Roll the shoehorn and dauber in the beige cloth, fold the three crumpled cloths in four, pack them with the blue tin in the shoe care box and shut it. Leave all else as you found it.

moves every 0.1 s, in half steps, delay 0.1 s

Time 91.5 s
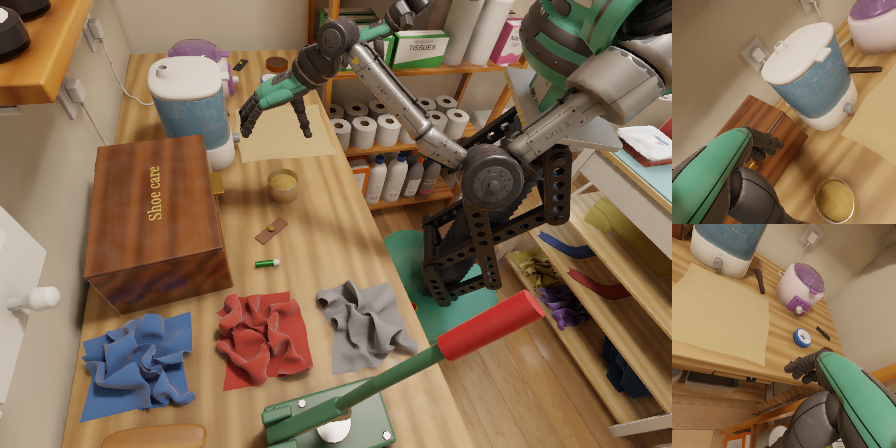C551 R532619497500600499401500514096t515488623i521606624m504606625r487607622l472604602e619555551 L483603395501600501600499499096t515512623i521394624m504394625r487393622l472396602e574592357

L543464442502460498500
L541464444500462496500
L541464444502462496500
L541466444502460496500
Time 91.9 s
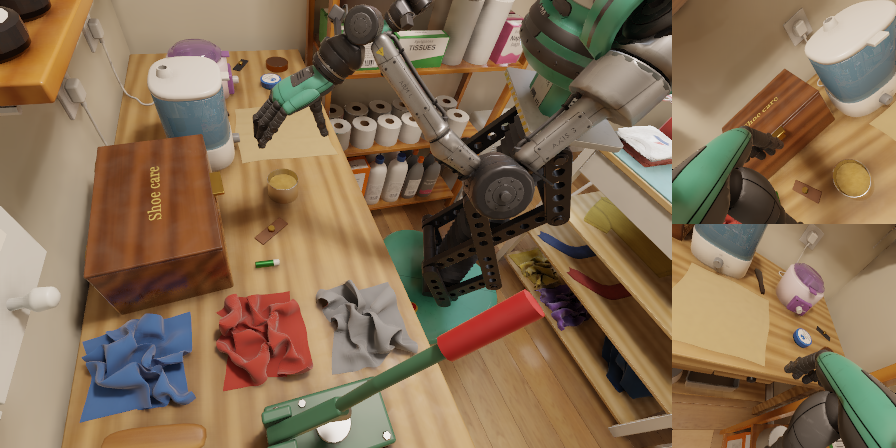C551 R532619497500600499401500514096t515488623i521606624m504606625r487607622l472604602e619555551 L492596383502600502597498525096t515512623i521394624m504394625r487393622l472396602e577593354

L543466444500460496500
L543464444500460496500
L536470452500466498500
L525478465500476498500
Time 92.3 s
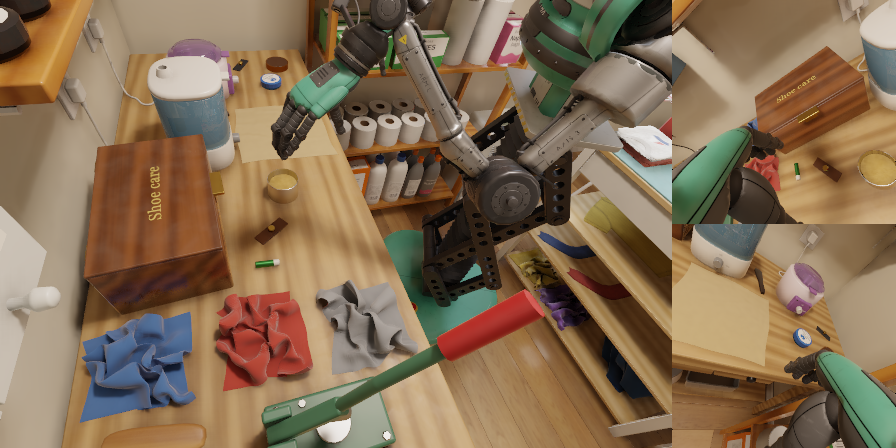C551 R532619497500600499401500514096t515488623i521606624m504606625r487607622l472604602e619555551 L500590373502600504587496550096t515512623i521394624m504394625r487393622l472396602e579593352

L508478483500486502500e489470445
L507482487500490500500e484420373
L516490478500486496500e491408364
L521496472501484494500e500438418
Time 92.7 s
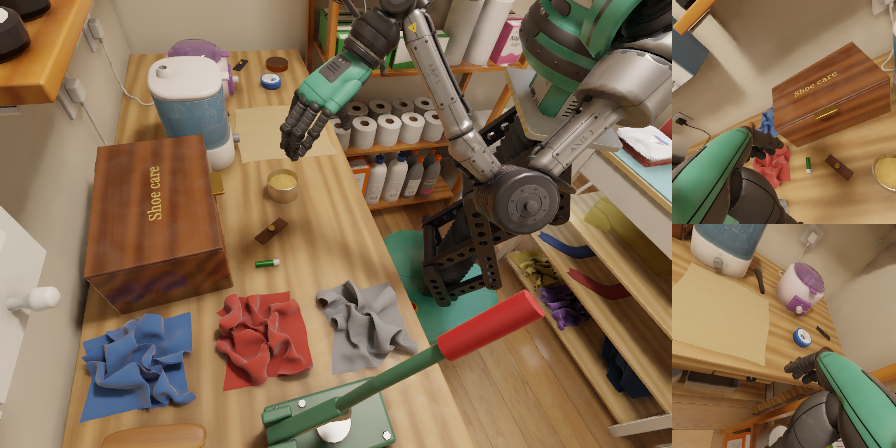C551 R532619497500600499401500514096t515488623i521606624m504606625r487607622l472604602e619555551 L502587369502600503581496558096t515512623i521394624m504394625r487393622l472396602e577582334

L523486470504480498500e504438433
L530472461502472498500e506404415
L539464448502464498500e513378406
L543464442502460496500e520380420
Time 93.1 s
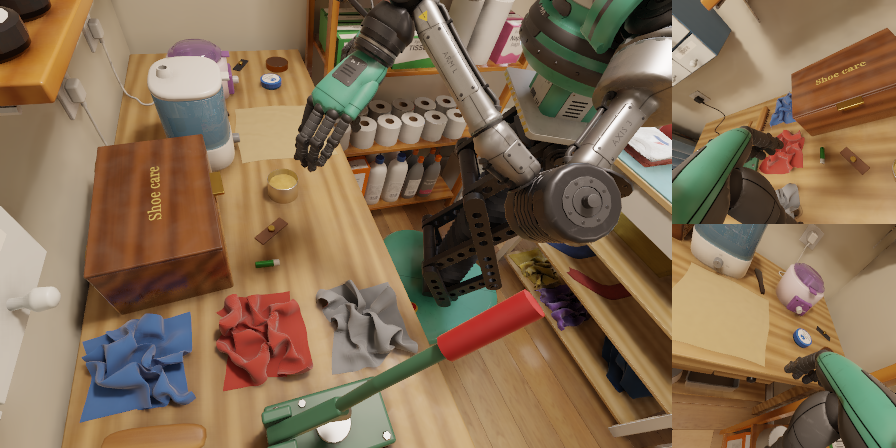C551 R532619497500600499401500514096t515488623i521606624m504606625r487607622l472604602e619555551 L508582361503600505569494572096t515512623i521394624m504394625r487393622l472396602e578565319

L542464440502460496500e526390437
L541464442502460498500e531402451
L541464444502462498500e536412460
L539466448502464496500e535418469
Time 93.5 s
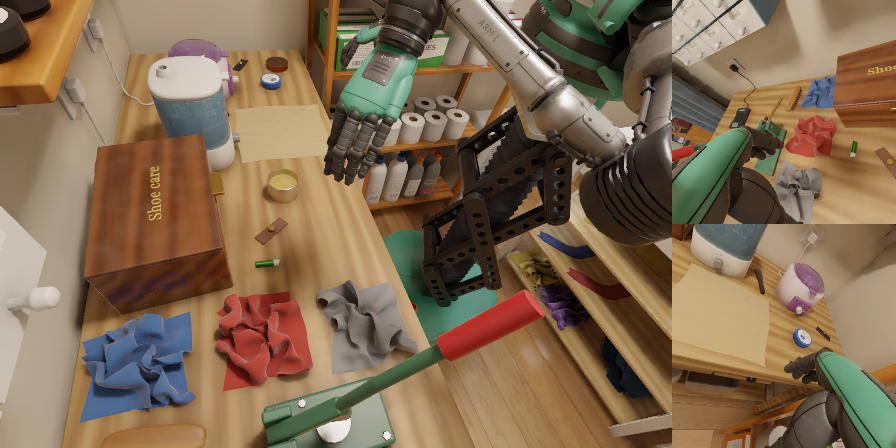C551 R532619496500600499401500514096t515488623i521606624m504606625r487607622l472604602e619555551 L516576350502600507547493588096t515512623i521394624m504394625r487393622l472396602e584545308

L532472457502470496500e528438479
L518484476
R500498500
L498500500500500500500
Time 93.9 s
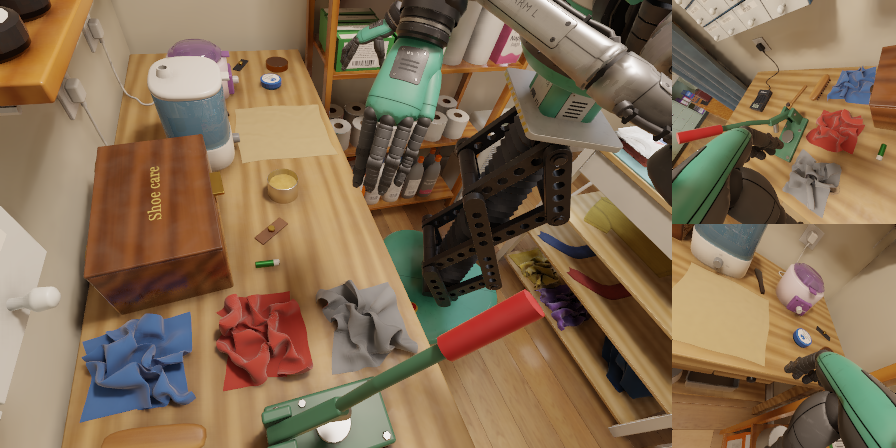C551 R532619497500600499401500514096t515488623i521606624m504606625r487607622l472604602e619555551 L521572344503600508535491593096t515512623i521394624m504394625r487393622l472396602e588537305

hold
hold
L508514501500514500500
L516530502498528502500
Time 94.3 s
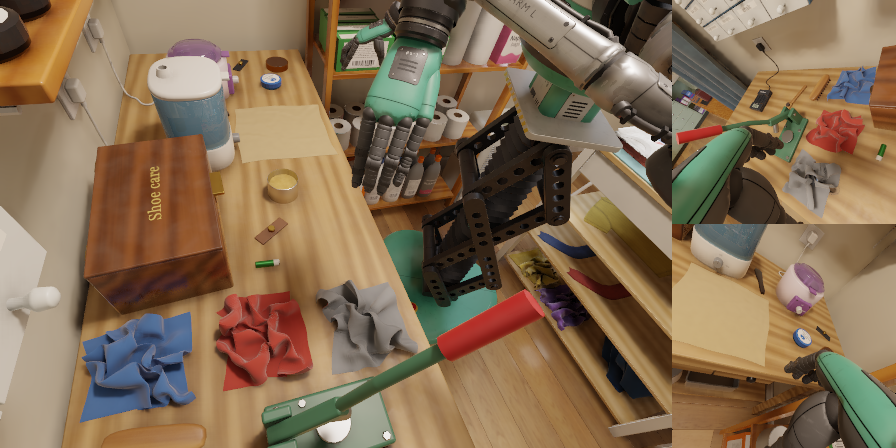C551 R532619497500600499401500514096t515488623i521606624m504606625r487607622l472604602e619555551 L520573344503600508537491592096t515512623i521394624m504394625r487393622l472396602e589537305

L522540502498536502500
L522540502498538502500
L522540502498538502500
L520538502498536502500
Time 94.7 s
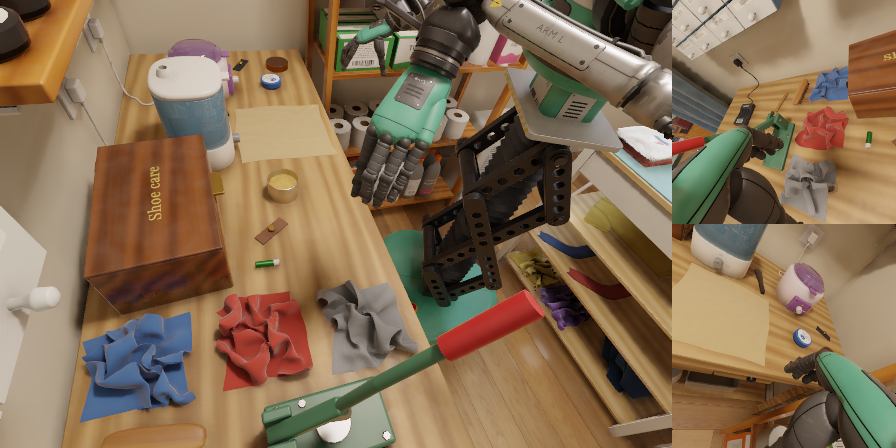C551 R532618497500600499401500514096t515488623i521606624m504606625r487607622l472604602e619555551 L525581344503600506560493580096t515512623i521394624m504394625r487393622l472396602e600534301

L520538502498536502500
L520538502498536502500
L520540504500536502500
L520540504500536502500
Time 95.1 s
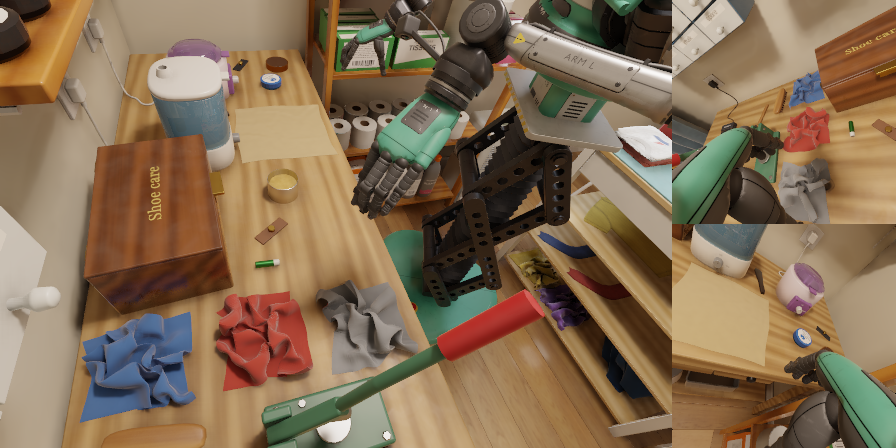C551 R532619497500600499401500514096t515488623i521606624m504606625r487607622l472604602e619555551 L529589345503600504578495563096t515512623i521394624m504394625r487393622l472396602e609530300

L520538502498536502500
L520538502498536502500
L520538502498536502500
L520540502500536502500
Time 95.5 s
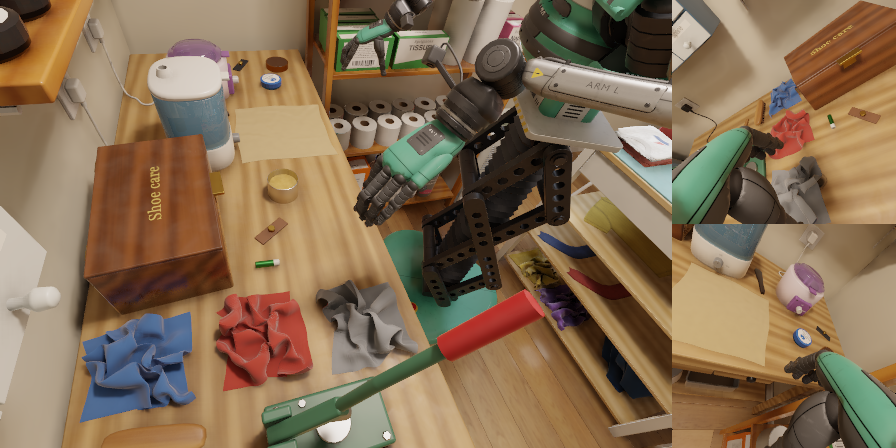C551 R532619497500600499401500514096t515488623i521606624m504606625r487607622l472604602e619555551 L533597345503600502591497541096t515512623i521394624m504394625r487393622l472396602e617526300

L522540502498536502500
L522538502498536502500
L522538502498536502500
L520538502500536502500
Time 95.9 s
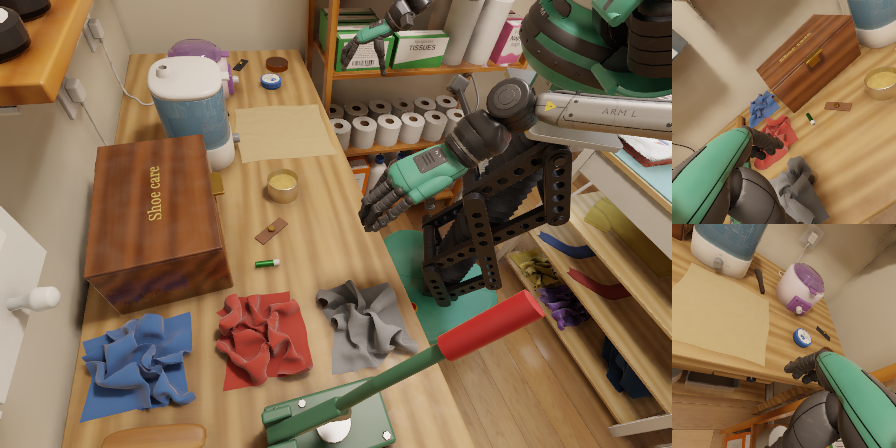C551 R532619497500600499401500514096t515488623i521606624m504606625r487607622l472604602e619555551 L537605346502600500599498517096t515512623i521394624m504394625r487393622l472396602e623522301

L520540502500536502500
L518536500500534502500
L512524501500522502500
hold
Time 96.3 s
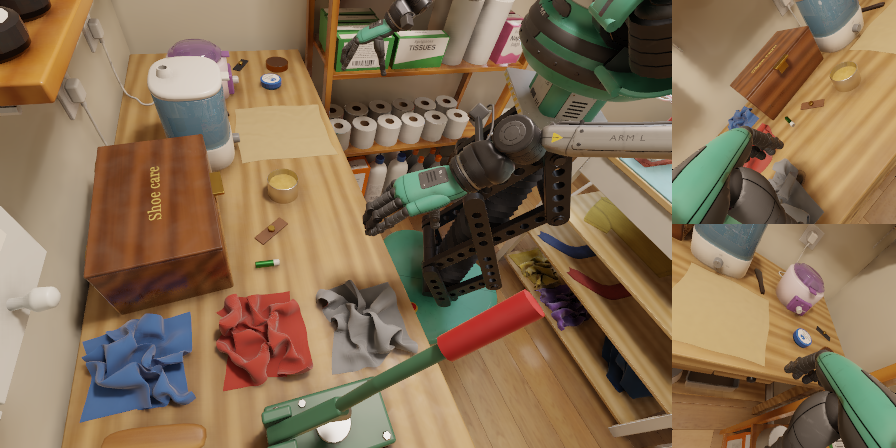C551 R532619497500600499401500514096t515488623i521606624m504606625r487607622l472604602e619555551 L541612346500600500600500495096t515512623i521394624m504394625r487393622l472396602e624519301

hold
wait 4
L498498500
hold
hold
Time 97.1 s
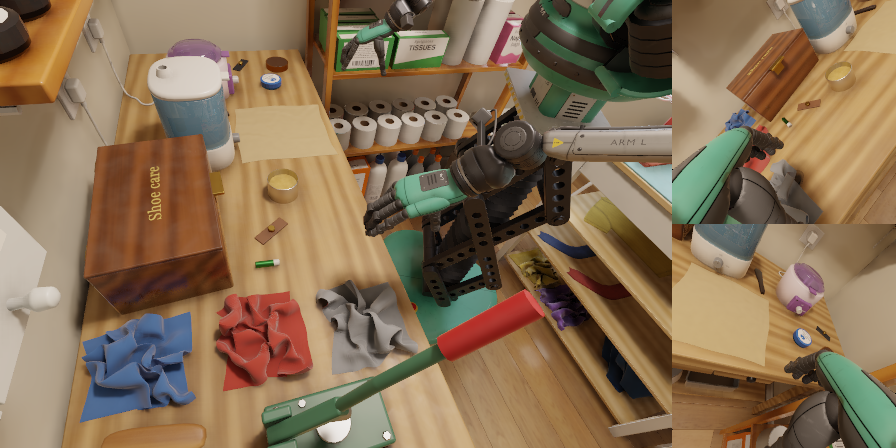C551 R532619497500600499401500514096t515488623i521606624m504606625r487607622l472604602e619555551 L541612346500600500600500495096t515512623i521394624m504394625r487393622l472396602e624519301

hold
B501501502
B503505510
B506510521
B508517534
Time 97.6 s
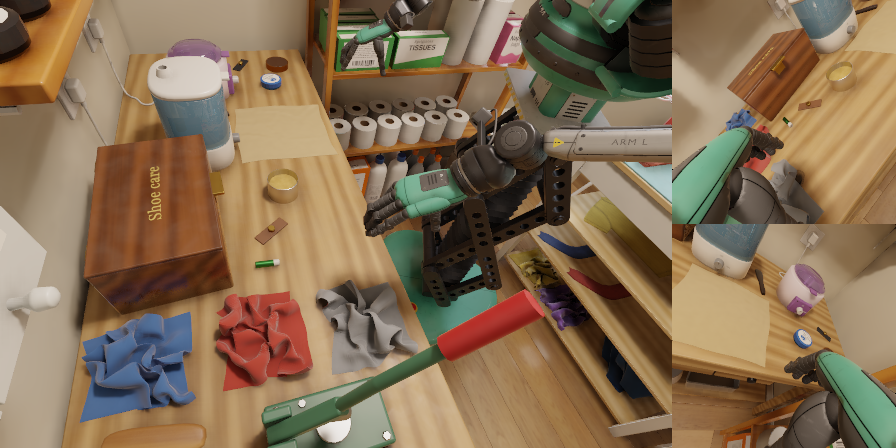C551 R530619495500600499401500513096t515488623i521606624m504606625r487607622l472604602e614555549 L541612344500600500600500496096t515512623i521394624m504394625r487393622l472396602e626519300

B511522544
B514528555
L499502494 B516532563
B517536571
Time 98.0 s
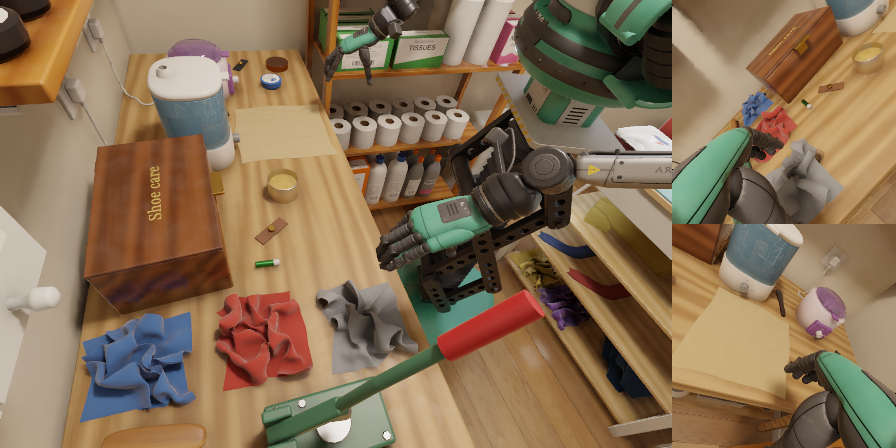C551 R517619472500600499400500500096t515488623i521606624m504606625r487607622l472604602e590555536 L547612325500600500600500509096t515512623i521394624m504394625r487393622l472396602e638519291

B519538577
B520541582
B520542585
B520543586
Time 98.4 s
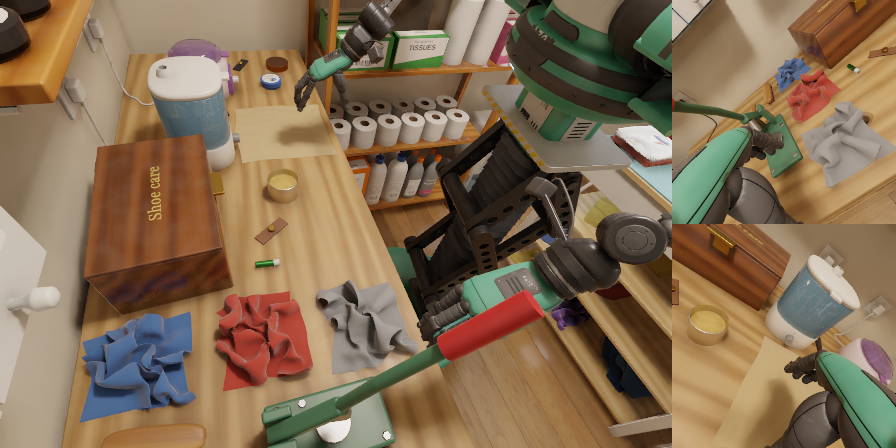C551 R500619432500600499402500478096t515488623i521606624m504606625r487607622l472604602e558555510 L561612295500600500595500530096t515512623i521394624m504394625r487393622l472396602e659519281

B520543586
B520542584
B519540580
B518537574
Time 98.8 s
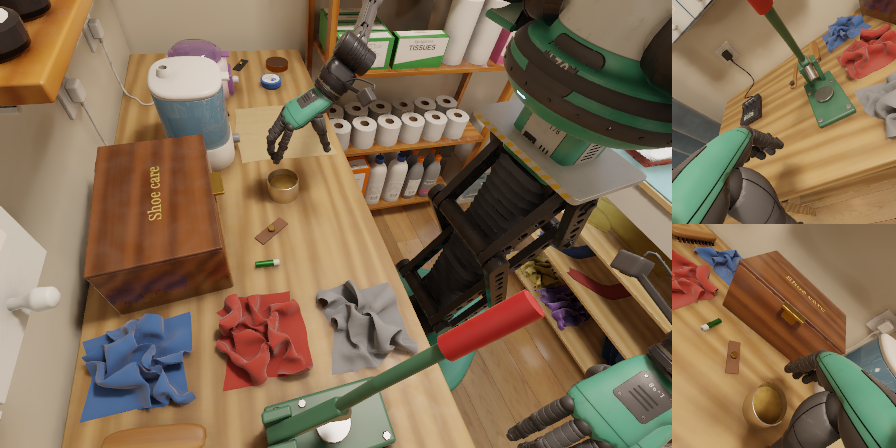C551 R493619385501600499410500456096t515488623i521606624m504606625r487607622l472604602e530555475 L585612266500600501585500552096t515512623i521394624m504394625r487393622l472396602e682519277

B516534566
B515529558
B512524549
B510518538
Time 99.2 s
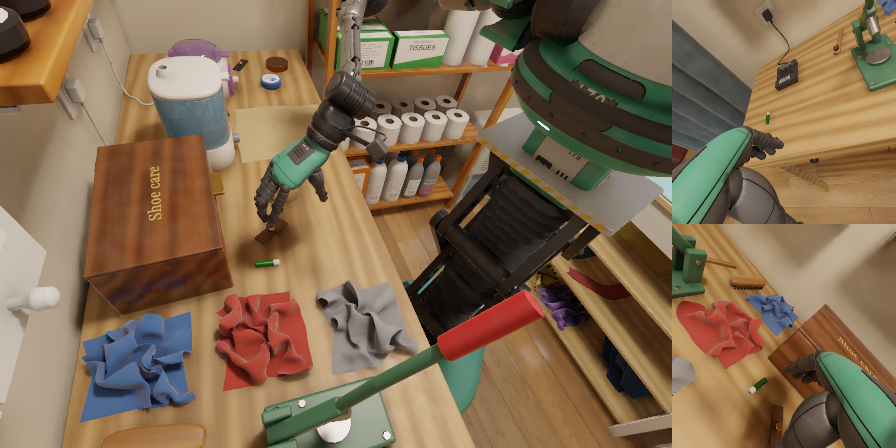C551 R495619349501600500420500440096t515488623i521606624m504606625r487607622l472604602e516555447 L607612249500600501575500567096t515512623i521394624m504394625r487393622l472396602e699519276

B507513527
B504507515
hold
hold
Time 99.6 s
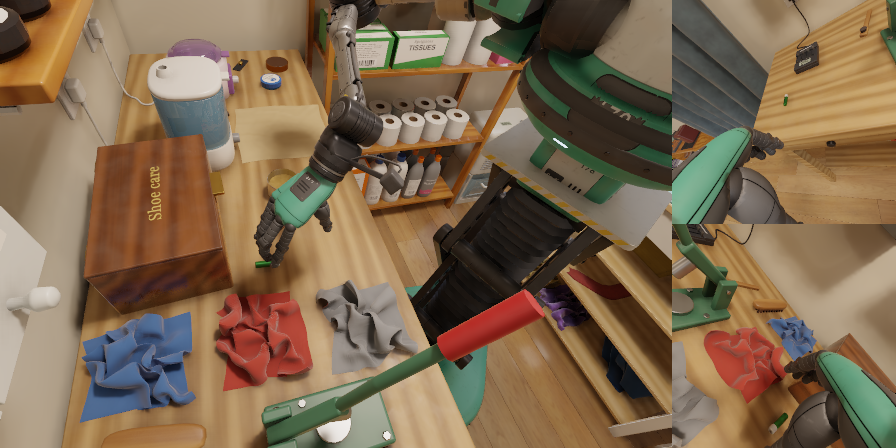C551 R497619336501600500424500435096t515488623i521606624m504606625r487607622l472604602e513555437 L616612243500600501570500571096t515512623i521394624m504394625r487393622l472396602e705519277

hold
hold
hold
hold
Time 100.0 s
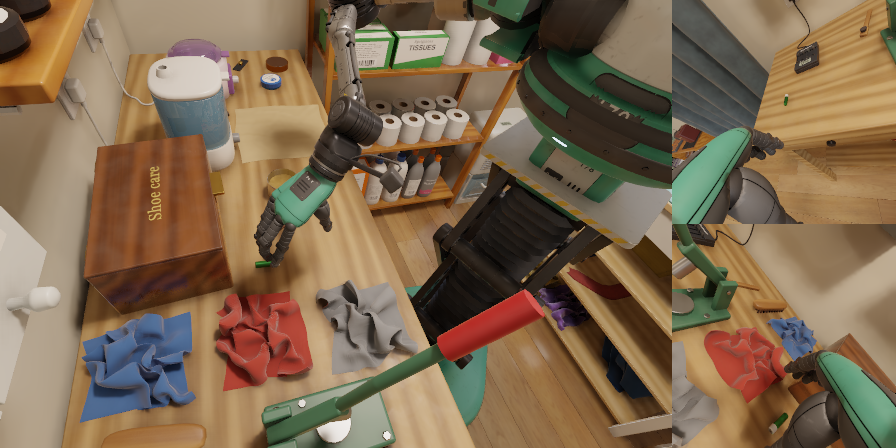C551 R497619337501600499424500435096t515488623i521606624m504606625r487607622l472604602e513555438 L615612244500600500570500571096t515512623i521394624m504394625r487393622l472396602e705519277

hold
R500498502 L500504502
Re498506502 L500510502e496502496
R500498500e498512502 L500516500e494506497
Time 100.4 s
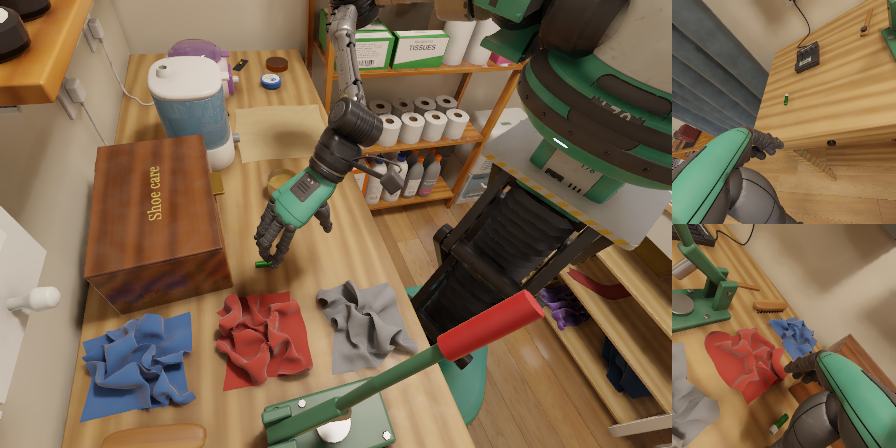C551 R497618337501600499424500435096t515488623i521606624m504606625r487607622l472604602e513555438 L616613244500600500570500571096t515512623i521394624m504394625r487393622l472396602e704520277

Re496518502 L500524500e494514499
R500496498e496518502 L498526500e494518499
Re496522504 L500532500e494522499
Re496524504 L500534500e494526499
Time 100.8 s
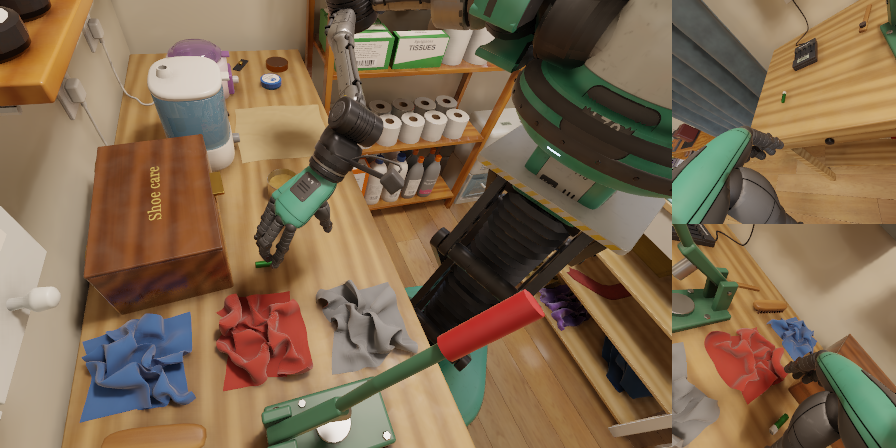C551 R497619337501600499424500435096t515488623i521606624m504606625r487607622l472604602e512559438 L615618244500600500570500571096t515512623i521394624m504394625r487393622l472396602e703523276

R500496500e496528502 L500538500e494530499
Re494528503 L500542500e494532499
Re494530503 L500544500e492534499
R498498500e494530503 L500546500e492536499
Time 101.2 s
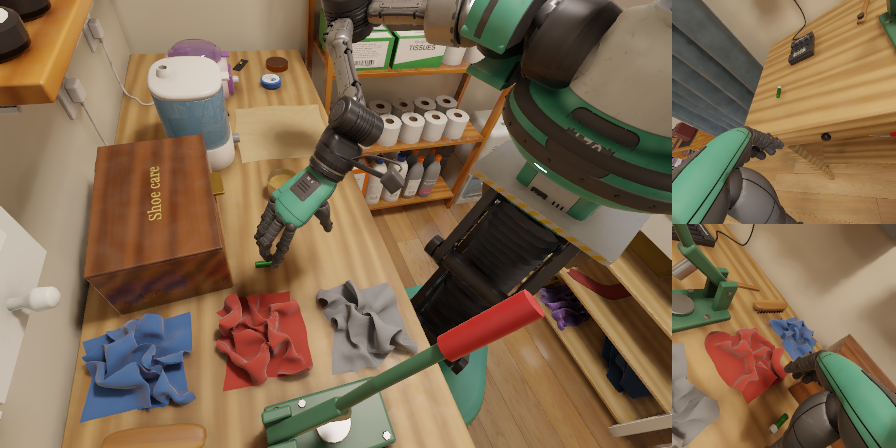C551 R497618337501600499424500435096t515488623i521606624m504606625r487607622l472604602e512565439 L616626244500600500570500571096t515512623i521394624m504394625r487393622l472396602e701530276

Re494532501 L500546500e492536499
Re494532501 L500546500e492536499
Re494532499 L500544500e492534499
Re494530499 L500544500e490532497
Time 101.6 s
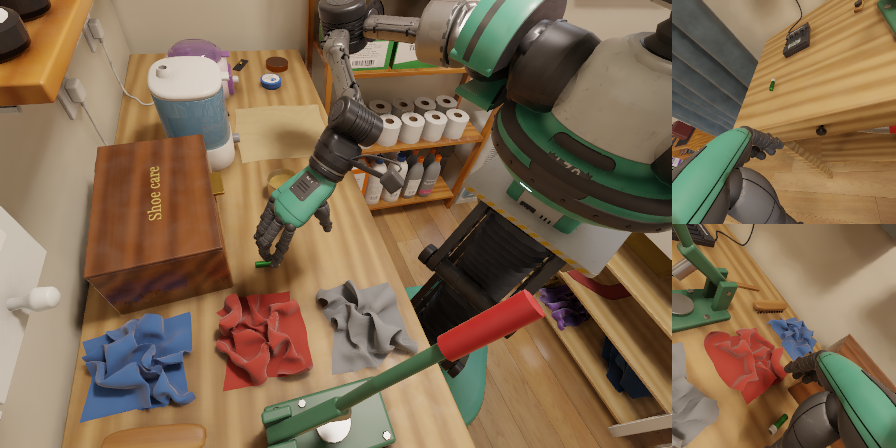C551 R497618337501600499424500435096t515488623i521606624m504606625r487607622l472604602e510571439 L615636244500600500570500571096t515512623i521394624m504394625r487393622l472396602e700537275

Re492530499 L500546500502500498500e487530495
Re492534497 L500548500e485532495
Re492534497 L500546498502500498500e488534497
R500500500e494530497 L500540498502500498500e492530497
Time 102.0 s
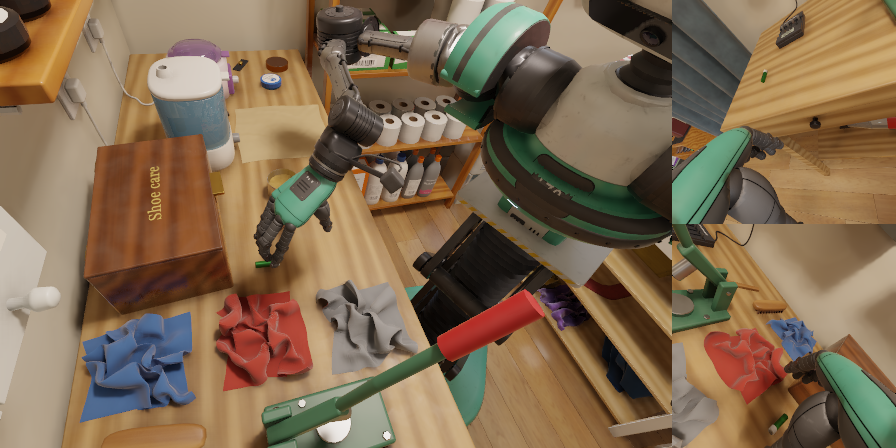C551 R497618337500600499424500435096t515488623i521606624m504606625r487607622l472604602e509578439 L616645244501600501570499571096t515512623i521394624m504394625r487393622l472396602e697544274

Re494522497 L500532500502500498500e491526495
R500500500 L502526502502500498500e493520495
L502522502502500498500e495516494
R500502500 L500514500e497512494
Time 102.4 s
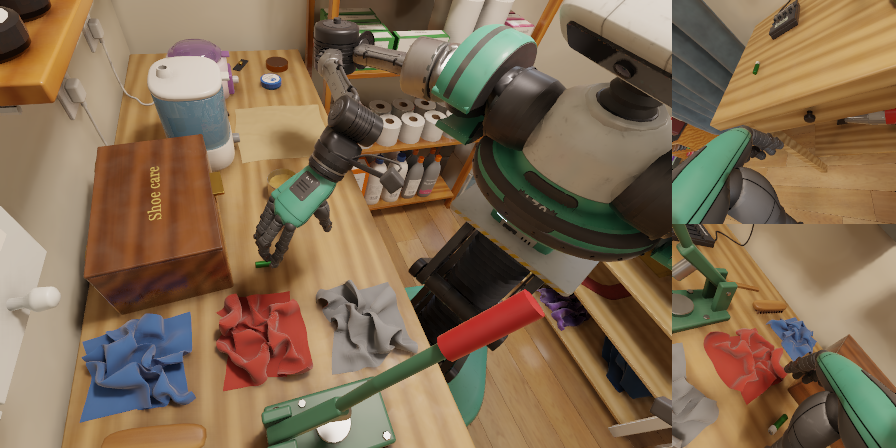C551 R497618337500600499424500435096t515488623i521606624m504606625r487607622l472604602e508581438 L616651244502600503570496571096t515512623i521394624m504394625r487393622l472396602e696548273

hold
hold
hold
hold
B503503503
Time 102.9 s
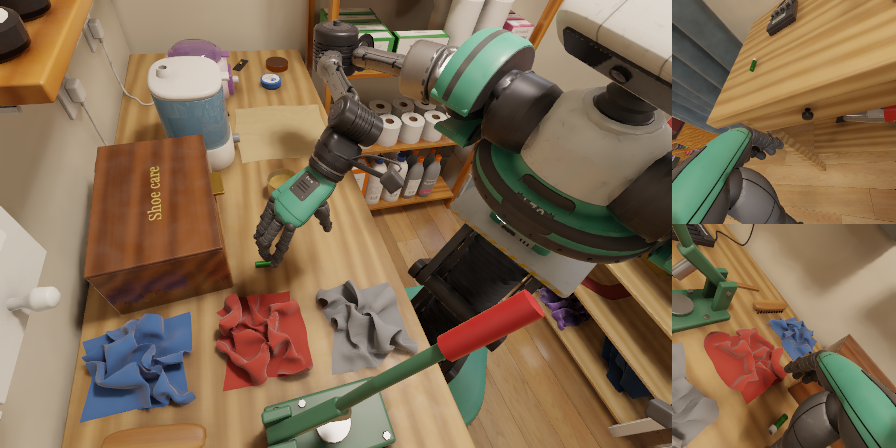C551 R497618337500600499424500435096t515488623i521606624m504606625r487607622l472604602e508581438 L616652244503600503570496571096t515512623i521394624m504394625r487393622l472396602e696548273

L500502500 B512510511
B522519522
R499502490 B530525529
B531527530
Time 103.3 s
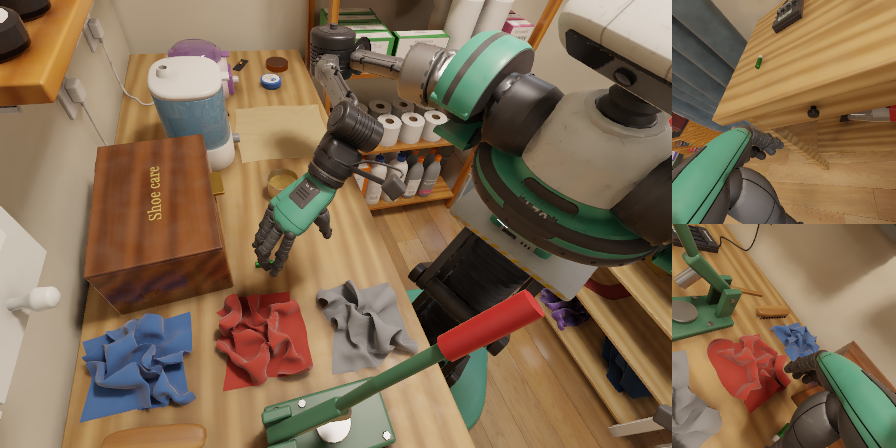C551 R497618326500600499427499432096t515488623i521606624m504606625r487607622l472604602e503581423 L619652238503600502567497574096t515512623i521394624m504394625r487393622l472396602e699549268

B527523525
B516514516
L503494510
hold
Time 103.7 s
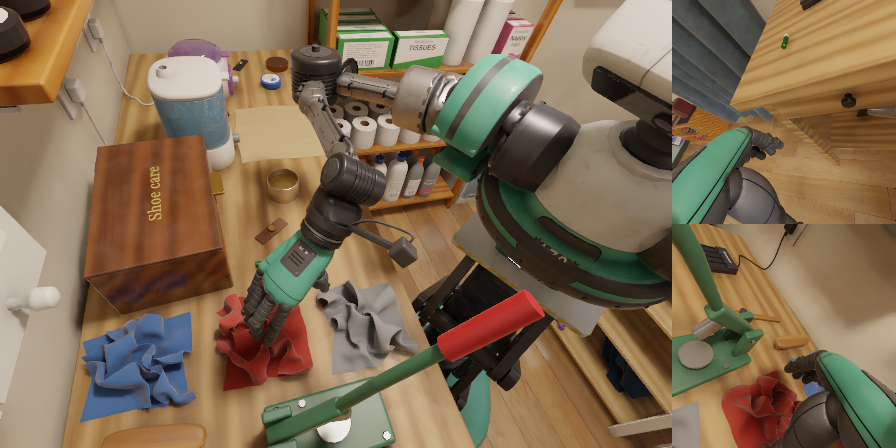C551 R498619304501600500431501428096t515488623i521606624m504606625r487607622l472604602e498582407 L625654224502600504562495578096t515512623i521394624m504394625r487393622l472396602e702548262

hold
hold
hold
hold
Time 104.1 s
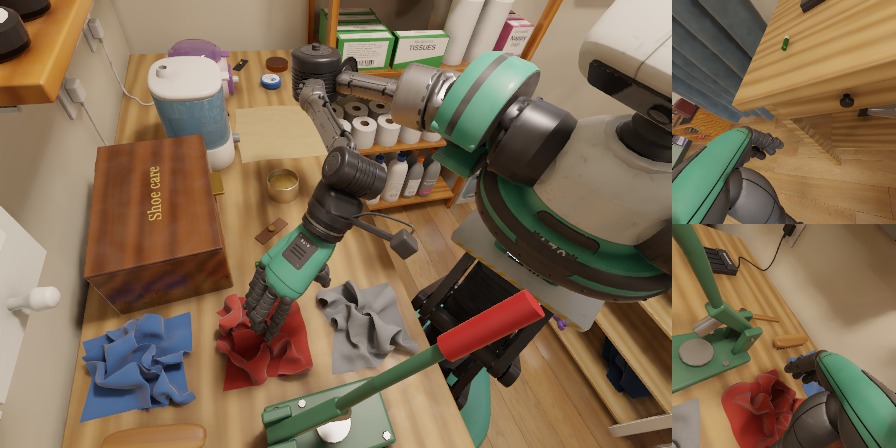C551 R498618307501600499431500428096t515488623i521606624m504606625r487607622l472604602e498581409 L625653226502600503562496578096t515512623i521394624m504394625r487393622l472396602e702548263

hold
hold
hold
hold
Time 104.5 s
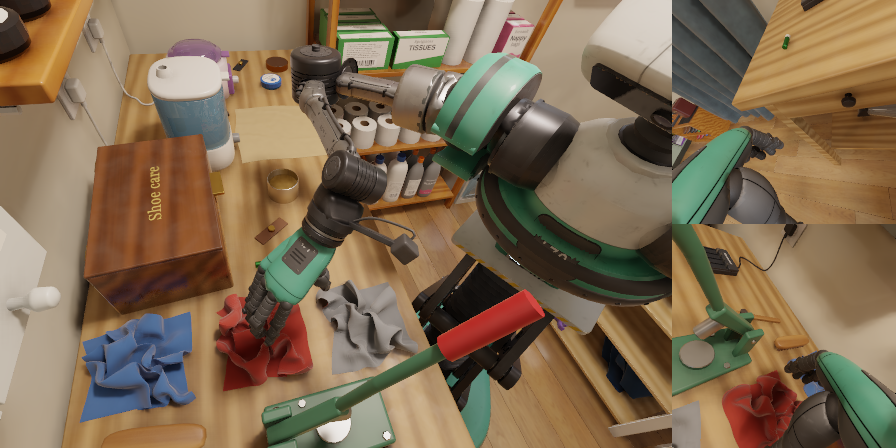C551 R498618307501600499431500428096t515488623i521606624m504606625r487607622l472604602e498581408 L625653226502600503562496578096t515512623i521394624m504394625r487393622l472396602e702548263

R473486472498490504500t500502501i500498501m500497500r500497500l500498501
R447472447499480508500t500508501i500492501m500492500r500492500l500494503
R429462432497476508500t500504501i500497501m500499500r500495500l500496502
R429462432497476508500t500519503i500490502m500494500r500493500l500495503
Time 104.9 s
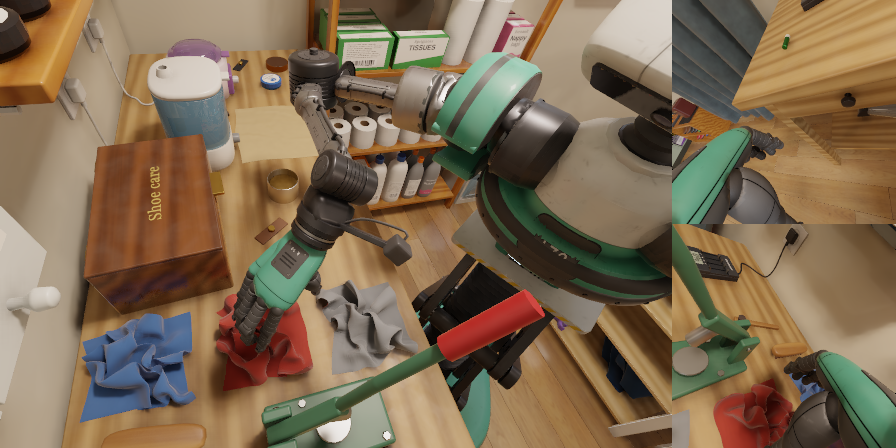C551 R491615300497600499437498422093t515493624i521600626m504601625r488601622l472600604e496584402 L625653226502600503562496578096t515512623i521394624m504394625r487393622l472396602e702549263

R429462434495476511500t500504500i500496500r500497500l500501500
R433466432497474510500t500504500i500494500m500493500r500494500l500499500
R445482425499472508500t500504499i500493499m500490500r500491500l501496502
R460500417504470504500t500507499i500491499m500489500r500489500l501490504
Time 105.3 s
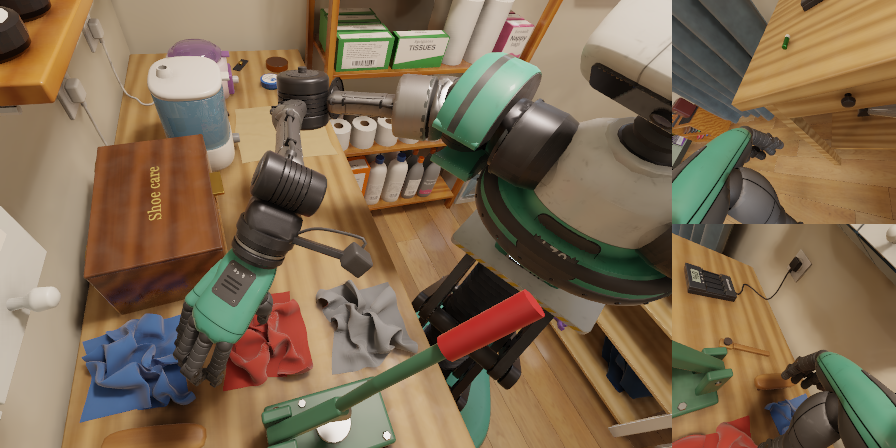C551 R477608286492600496452493413080t515500625i521594626m504596625r488595622l472598606e492587389 L625653226502600503562496578096t515512623i521394624m504394625r487393622l472396602e702549263

R468512413506470501500t500509500i500497500m500498500r500496500l500495502e490506413
R472514412506468501500t500498500i500501500m500499500r500499500l500499500
R470512413504468502500t500501500i500498500m500497500r500498500l500497501
R472512412506468501500t500513499i500491500m500494500
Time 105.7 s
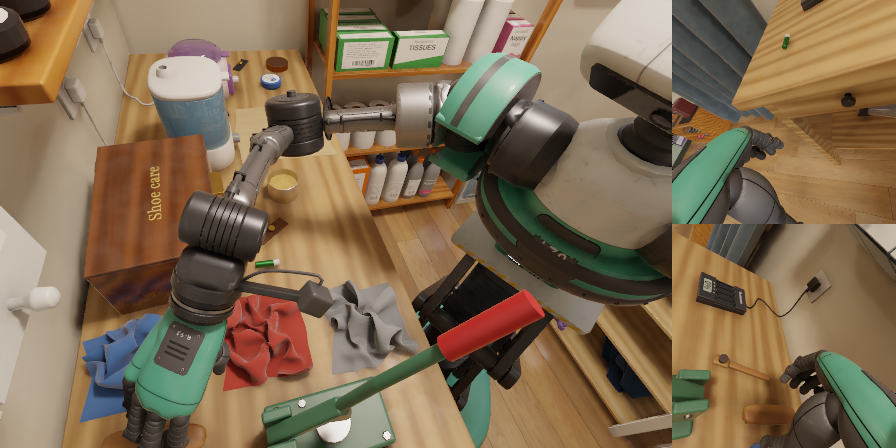C551 R470610269492600498472496404068t515507625i521589626m504590625r488588622l473592608e491588371 L625653226502600503562496578096t515512623i521394624m504394625r487393622l472396602e702549263

R470512413506470501500t500499500i500500499m500498500r500498500
R472512418506472501500t500503500i500497500m500498500
R483508447502480502500t500494500i500502500m500501500
R494504478m499500500
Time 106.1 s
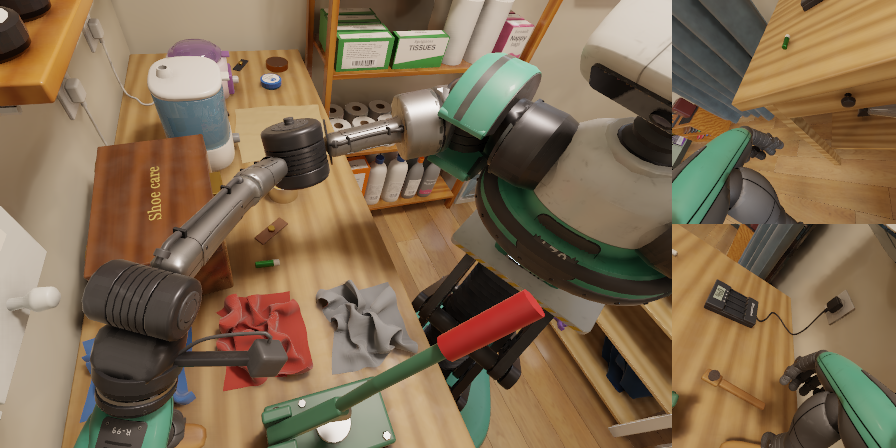C551 R465612252492600501492501400059t515511625i521584625m504585625r488586622l473588609e494586352 L625653226502600503562496578096t515512623i521394624m504394625r487393622l472396602e702549263

Rm500501500 L500498502
Rm500500499
Rm501500500
R504514496t500505500i500495500m500494500r500494500l500496500
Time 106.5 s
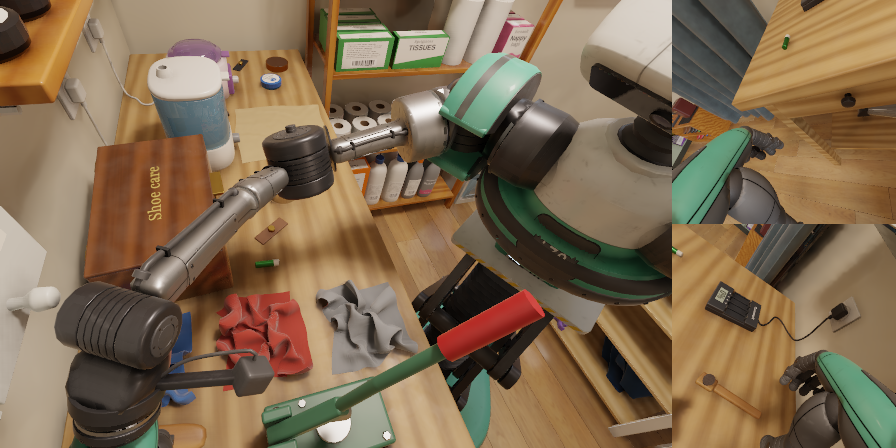C551 R464612252492600500494500400062t515508625i521585626m504586625r488586622l473588609e494586352 L625653226502600503563496578096t515512623i521394624m504394625r487393622l472396602e702548263

R509540487t500511500i500489500m500489501r500489500l500490500
R514562481500498498500t500505500i500498500m500499500r500495500l500495500
R516570478500496498500t501518497i500491499m500496499r500495500l500495499
R518568476500496498500t500501500i500497500m500496500r500497500l500499500
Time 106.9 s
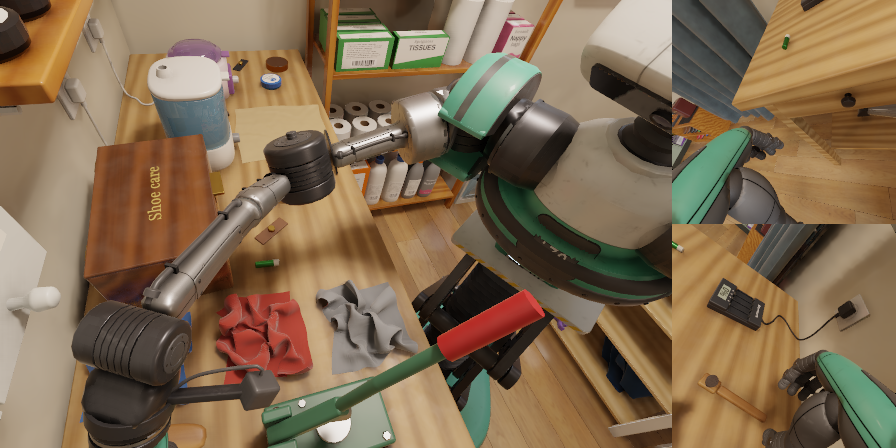C551 R466621249492600500495500400048t515516625i521579626m504580625r488578622l473580610e496590350 L625653226502600503562496578096t515512623i521394624m504394625r487393622l472396602e702548263

R518568478500496498500t500501500m500495500l500497500
R516566478500496496500t500501500i500498500m500499500
R516568478t500499500i500499500m500499500e514518483
R512558483500498498500i500501500
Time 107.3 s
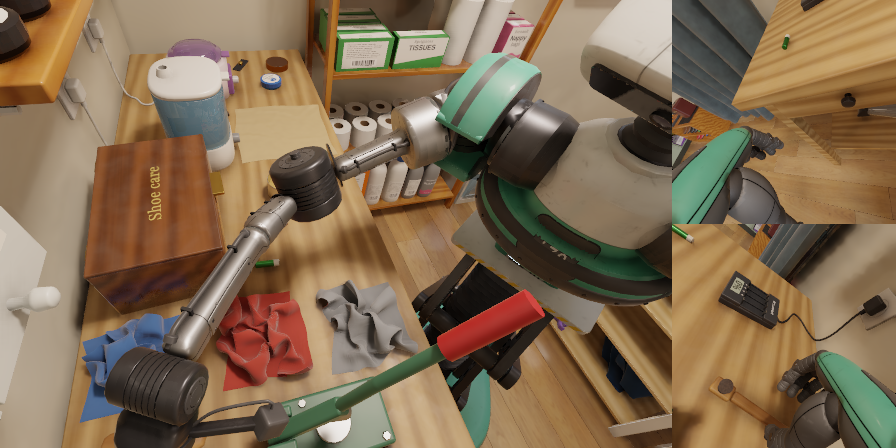C551 R470634244494600500497500400038t515521624i521574625m504576625r488575622l473578610e499595346 L625653226502600503562496578096t515512623i521394624m504394625r487393622l472396602e702548263

R507544491i500501500
R504532498
R502526498
R502526500
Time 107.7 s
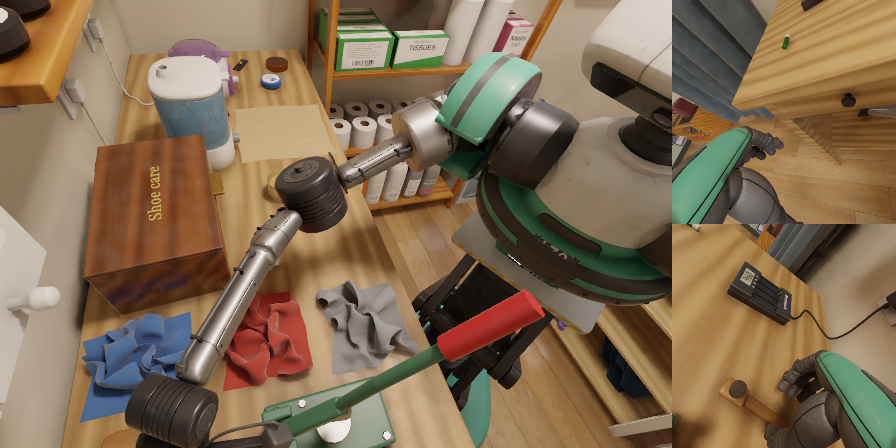C551 R471643242495600500498500400040t515519624i521574625m504575625r488575622l473577610e500597345 L625653226502600503562496578096t515512623i521394624m504394625r487393622l472396602e702548263

R502526500
R502518500
R502510500
hold
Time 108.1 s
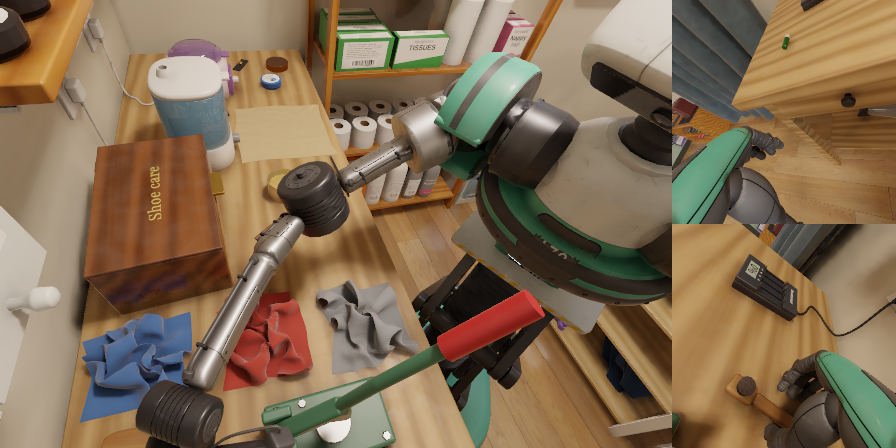C551 R471648242495600500498500400040t515519624i521574625m504575625r488575622l473577610e501599345 L625653226502600503562496578096t515512623i521394624m504394625r487393622l472396602e702548263

hold
hold
R500502502
R500504504
hold
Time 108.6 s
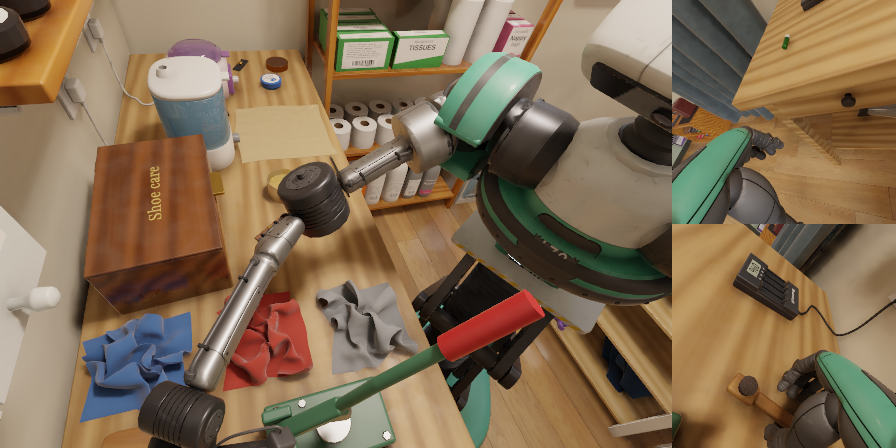C551 R472648242495600500498500400040t515519624i521574625m504575625r488575622l473577610e501599345 L625653226502600503562496578096t515512623i521394624m504394625r487393622l472396602e702548263

R498502502
hold
R500500500
hold
Rt500505500i500495500m500495500r500495500l500497500
R500502500
